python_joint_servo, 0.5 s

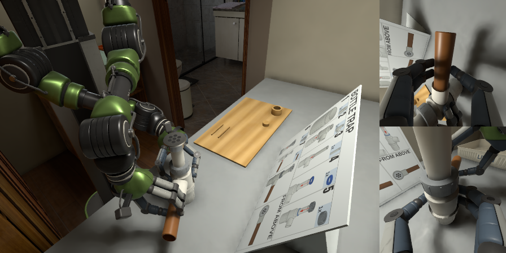R joints -59 12 51 -101 -37 -142, 513 118 86, 88 -33 -34, -35 -94 0, 49, tips 0 -34 144, 12 32 146, -12 33 145. L joints -28 22 63 0 -85 77, 592 47 91, 42 49 -77, -50 -58 -64, 24, tips 0 21 144, 12 -21 146, -12 -21 146. Torso joints 768. Base. Camera 890 -50 544, -70 40 -59, 55 83 -10
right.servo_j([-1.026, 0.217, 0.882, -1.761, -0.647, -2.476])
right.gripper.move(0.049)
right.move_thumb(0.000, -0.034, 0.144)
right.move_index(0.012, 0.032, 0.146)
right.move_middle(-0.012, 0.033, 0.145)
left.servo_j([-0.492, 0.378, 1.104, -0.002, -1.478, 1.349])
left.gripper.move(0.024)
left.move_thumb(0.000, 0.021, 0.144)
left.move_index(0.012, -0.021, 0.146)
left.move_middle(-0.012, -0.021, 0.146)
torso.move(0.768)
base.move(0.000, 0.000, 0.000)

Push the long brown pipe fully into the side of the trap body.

right.servo_j([-1.010, 0.218, 0.876, -1.776, -0.641, -2.465])
right.gripper.move(0.035)
right.move_thumb(0.000, 0.000, 0.132)
right.move_index(0.012, 0.007, 0.139)
right.move_middle(-0.012, 0.007, 0.138)
left.servo_j([-0.496, 0.410, 1.046, -0.002, -1.468, 1.375])
left.gripper.move(0.010)
left.move_thumb(0.000, 0.013, 0.141)
left.move_index(0.012, -0.014, 0.144)
left.move_middle(-0.012, -0.014, 0.144)
